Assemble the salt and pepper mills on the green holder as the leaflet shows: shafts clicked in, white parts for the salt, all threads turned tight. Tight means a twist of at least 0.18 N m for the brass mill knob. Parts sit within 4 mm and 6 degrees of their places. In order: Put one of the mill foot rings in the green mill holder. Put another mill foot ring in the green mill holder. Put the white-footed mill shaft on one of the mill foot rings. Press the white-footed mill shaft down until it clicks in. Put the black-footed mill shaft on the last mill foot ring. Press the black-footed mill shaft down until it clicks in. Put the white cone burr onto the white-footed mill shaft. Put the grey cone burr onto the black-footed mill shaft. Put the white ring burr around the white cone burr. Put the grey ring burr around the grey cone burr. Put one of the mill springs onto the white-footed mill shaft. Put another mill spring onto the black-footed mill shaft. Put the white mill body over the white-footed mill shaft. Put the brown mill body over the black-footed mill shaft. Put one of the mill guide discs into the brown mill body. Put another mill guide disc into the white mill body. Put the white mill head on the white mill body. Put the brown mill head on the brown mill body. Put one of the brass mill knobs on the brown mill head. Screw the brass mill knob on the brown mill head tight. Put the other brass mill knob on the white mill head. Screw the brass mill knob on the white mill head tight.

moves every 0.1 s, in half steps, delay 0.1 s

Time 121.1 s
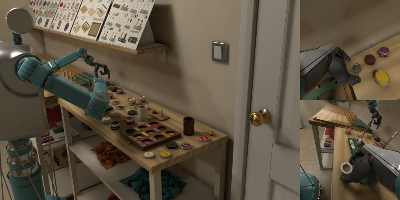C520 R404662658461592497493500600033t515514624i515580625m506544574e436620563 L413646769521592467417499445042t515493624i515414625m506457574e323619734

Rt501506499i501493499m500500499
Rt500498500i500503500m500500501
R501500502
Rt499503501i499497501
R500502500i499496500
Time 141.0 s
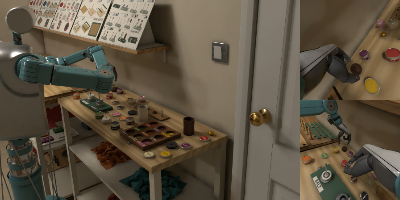C520 R418623692467592520551500586000t515535625i516557626m507544567e441601593 L427646752502599485401500486035t514487624i515419626m506456574e337613732

R441496522
R460506513
R479508506
hold
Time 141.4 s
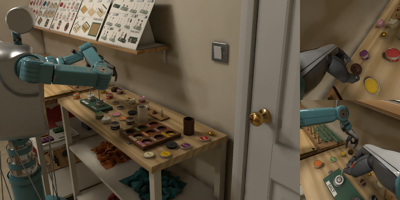C520 R405621696467592520551500586000t516535624i516558626m507544567e437600602 L427646752502599485401500486035t514487624i515419626m506456574e337613732

hold
hold
R500506500500502500500e502496499
R500512500
R500516500
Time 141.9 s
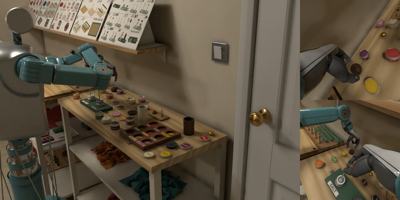C520 R404622697466592520551500586000t516535624i516558626m507544567e437600602 L427646752502599485401500486035t514487624i515419626m506456574e337613732

R500520500
R500530500
R500542500
R502558499
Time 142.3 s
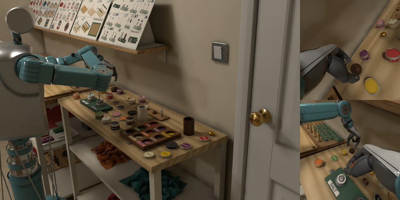C520 R404627697467592520551500586000t516535624i516558626m507544567e437603601 L427646752502599485401500486035t514487624i515419626m506456574e337613732

R502568499
R500570500
R500564500
R500550500
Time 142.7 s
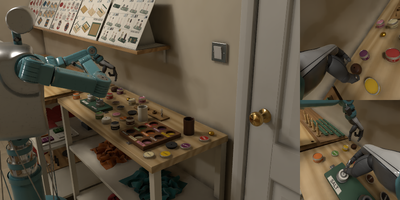C520 R404640697467592520551500586000t516535624i516557626m507544567e435610599 L427646752502599485401500486035t514487624i515419626m506456574e337613732

R500534500
R500518500e500502497
hold
hold
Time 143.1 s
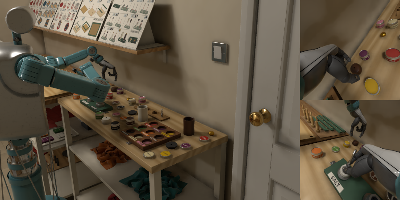C520 R404648697467592520551500586000t516535624i516557626m507544567e434614598 L427646752502599485401500486035t514487624i515419626m506456574e337613732

hold
Rt500503499i501497499
R500498500t500499500i500499500
Ri500501500
R503496500t500499500i499502500
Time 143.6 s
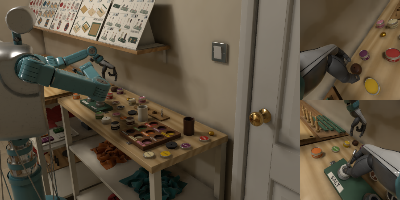C520 R404648697467592520552500586002t516534625i516558626m507544567e434613598 L427646752502599485401500486035t514487624i515419626m506456574e337613732

R509478496t500498500i499502500
R520456490t500497500i499503500
R541440484t500492500i500509500m500500502
R563436480t500491500i500510500m500500505
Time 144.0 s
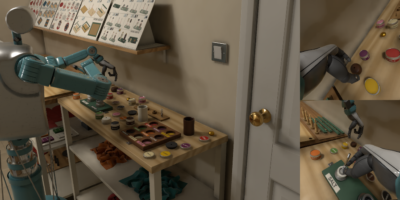C520 R407642695467592520552500586006t516531625i515561626m507544567e435611597 L427646752502599485401500486035t514487624i515419626m506456574e337613732

R582442473502502499500t499493500
R596456465502504499500m500500505
R602472456502508499500m500500502
R601482448503510498500m499500502e519482433
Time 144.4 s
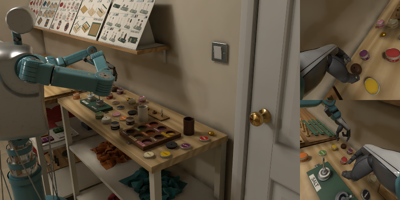C520 R425631689468592522553499585018t515523625i516570626m507543572e441604589 L427646752502599485401500486035t514487624i515419626m506456574e337613732

R598490441503510498500e515486426
R595496433503510498500e509490426
R591500428502510499500m500500501
R587504426502512499500
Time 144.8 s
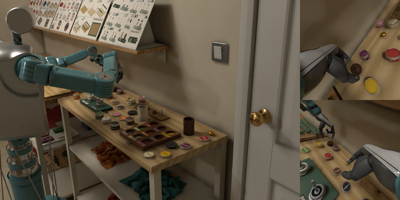C520 R446629676471592526559496580019t515523625i516570626m506543574e444601574 L427646752502599485401500486035t514487624i515419626m506456574e336613732

R586508425502512499500
R585510423502512499500
R585512423500510500500
R584514422500510500500
